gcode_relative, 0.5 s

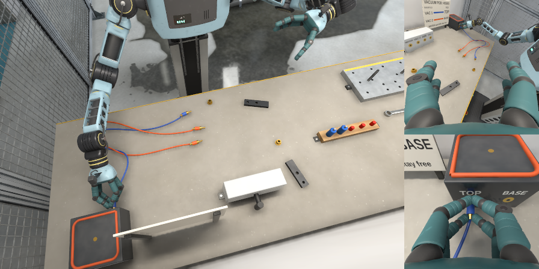R 684 -442 64, 81 -1 -59, -1 -100 0, 0, tips 19 -4 130, 19 6 131, -19 7 130, -19 -12 130. L 336 302 284, 24 -91 -35, -87 -36 33, 112, tips 19 66 131, 19 -66 131, -19 -66 131, -19 66 131. Base. Camera 889 -137 828, -44 8 -89, 24 97 -3

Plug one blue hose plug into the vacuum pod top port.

T1 G91 G1 X2.8 Y0.4 Z0.0 A0.0 B0.0 C0.0 S0.4
T2 G91 G1 X-0.5 Y0.0 Z0.2
M100 (base) -0.2 0.0 -0.1
